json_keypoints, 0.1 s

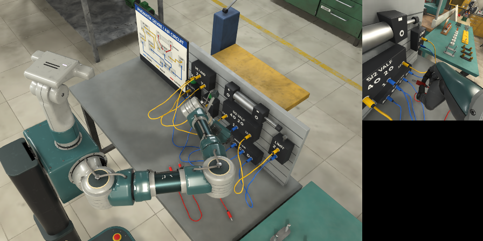R 600 -131 205, 39 15 -91, 19 -98 -8, 0, tips 19 36 106, 19 56 108, 6 45 63, -10 43 55, -22 42 51. Base. Camera -71 -716 1277, 41 53 -74, 79 -61 0
{"arm": {"points": [553.0, -148.5, 314.2, 598.4, -120.8, 206.1, 602.1, -140.5, 204.5], "thumb": [18.8, 35.7, 105.7], "index": [18.6, 56.2, 107.6], "middle": [6.4, 45.5, 62.7], "ring": [-10.2, 43.3, 55.3], "little": [-22.0, 42.2, 50.6]}, "base": [0.0, 0.0, 0.000]}

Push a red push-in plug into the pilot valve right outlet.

{"arm": {"points": [575.5, -134.6, 313.8, 623.7, -114.6, 205.3, 624.5, -134.6, 203.8], "thumb": [21.0, 53.5, 94.8], "index": [22.6, 39.3, 95.5], "middle": [6.5, 45.0, 62.0], "ring": [-10.4, 43.6, 55.1], "little": [-21.6, 42.2, 50.5]}}
